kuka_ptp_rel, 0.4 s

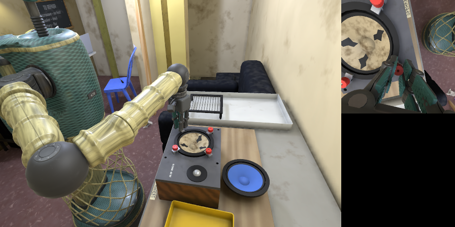R joints 89 34 93 113 -90 -93 -164, 651 -22 1039, 0 0 -100, -89 46 0, 15. Torso joints 706. Base. Camera 854 -664 1551, -30 78 -56, 95 31 -8

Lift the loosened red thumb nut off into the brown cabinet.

PTP_REL {A1 1.36, A2 0.45, A3 0.29, A4 -0.13, A5 1.62, A6 -0.61, A7 3.39}
GRIP(0.0)
